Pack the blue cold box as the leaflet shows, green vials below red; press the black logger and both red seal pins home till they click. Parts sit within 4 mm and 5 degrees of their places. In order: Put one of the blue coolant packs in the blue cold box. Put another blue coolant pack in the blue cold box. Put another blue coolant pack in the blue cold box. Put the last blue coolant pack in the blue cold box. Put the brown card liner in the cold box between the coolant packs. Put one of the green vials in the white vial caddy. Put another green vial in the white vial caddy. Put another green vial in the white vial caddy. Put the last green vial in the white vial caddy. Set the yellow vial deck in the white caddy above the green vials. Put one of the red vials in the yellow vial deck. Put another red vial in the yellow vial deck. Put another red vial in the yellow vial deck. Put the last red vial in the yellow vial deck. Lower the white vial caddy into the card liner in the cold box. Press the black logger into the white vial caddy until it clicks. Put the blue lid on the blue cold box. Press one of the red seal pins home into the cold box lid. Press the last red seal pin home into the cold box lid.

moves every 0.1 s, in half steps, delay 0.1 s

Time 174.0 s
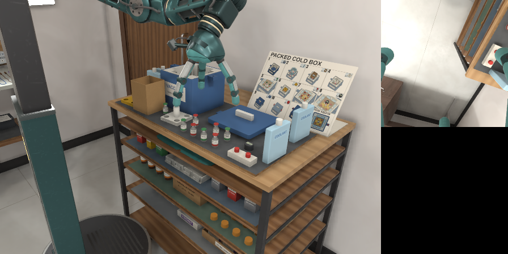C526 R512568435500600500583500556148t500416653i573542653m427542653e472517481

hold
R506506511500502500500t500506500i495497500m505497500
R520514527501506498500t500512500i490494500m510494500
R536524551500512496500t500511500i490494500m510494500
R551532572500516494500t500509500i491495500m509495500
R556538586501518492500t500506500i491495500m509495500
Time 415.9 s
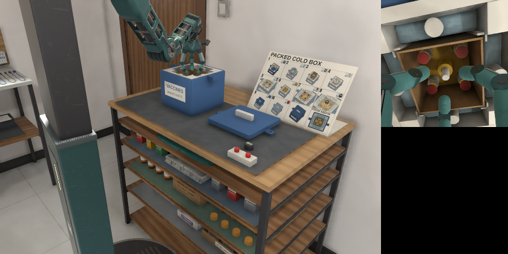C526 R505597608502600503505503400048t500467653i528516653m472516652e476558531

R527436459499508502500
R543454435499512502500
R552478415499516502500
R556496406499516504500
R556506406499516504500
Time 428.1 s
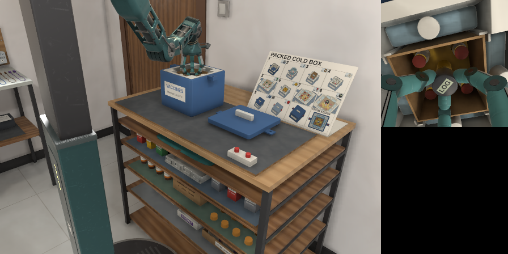C526 R505602608502600500501500400028t500478651i520511652m480511651e476558531

R500504500t500530483i463479472m535480474
R500506500t500533480i460477467m538478470
Rt500530483i463479472m535480474
Rt500532480i460477467m537478470
hold
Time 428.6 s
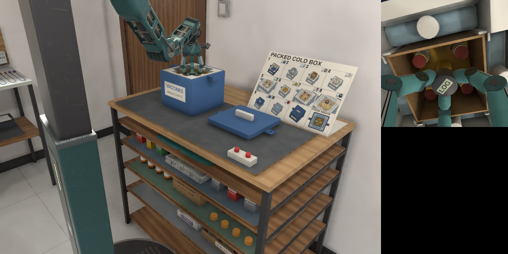C526 R505603607502600501501501400028t500478651i520511652m480511651e476558531

R501500503
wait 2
R500502500
hold
Rt500522489i472483482m527484483
Rt500505498i492496497m507496497
Rt500499500i501500500m499500500
Rt500499500
R500502500t500499500i501501500m499501500
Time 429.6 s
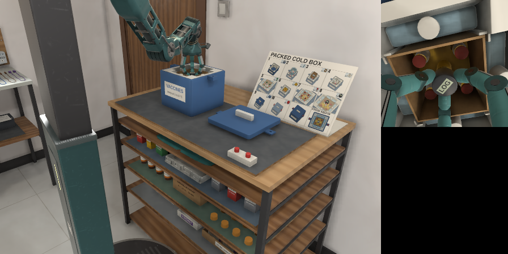C526 R505602608502600501501501400032t500476652i521512653m479512652e476558531

Rt500498500i501501500m499501500
Rt500493500i507504500m494503500
Rt500485500i513508499m487507500
Rt500483501i515509500m485508501
Rt500489501i510506500
Rt500495500i509505500m490506501
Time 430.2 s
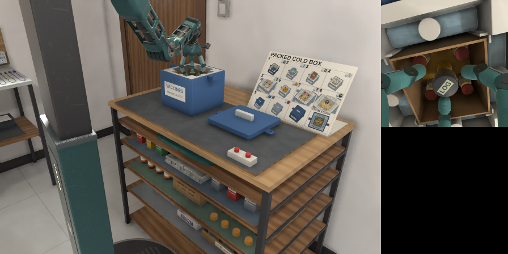C526 R505602608502600501501501400058t500459652i532519652m470517652e476558531

Ri508504501m490506501
Rm489506501
Ri507504501m489506501
R498502495m489507500
R498492493i507504500m489506500
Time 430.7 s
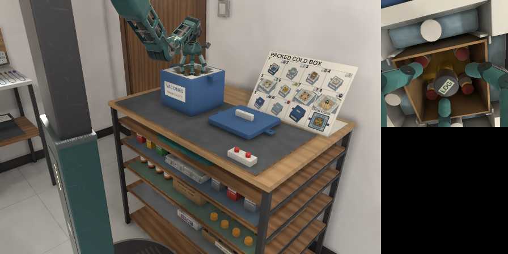C526 R505602608502600501501501400067t500457652i536521652m465520652e476557532

R498476493m490506500
R501452492500498500500
R512438485i499500500
R541442467499496502500i496498500m502499500
R567460444497494503500m506496500
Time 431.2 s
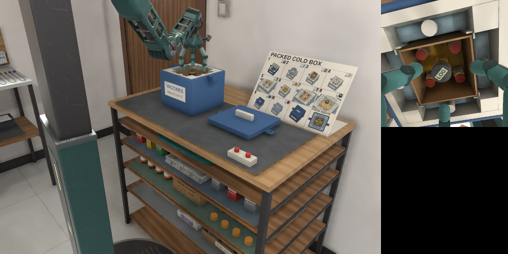C526 R507592606502600501502501400079t500457652i542524652m455526652e477556532

R583480431497492501500i497498500m507496500
R587496425499490502500
R584510421499490502500
R580516422497492501500
R577522423497492501500
